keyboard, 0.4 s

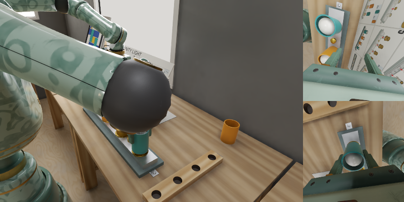R -28 398 499, 0 100 0, -80 0 -60, 57. L -137 346 800, 0 100 0, 80 0 60, 71. Base. Camera 1298, 1 48 88, 100 -2 0

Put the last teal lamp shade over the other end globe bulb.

R> f5 x5
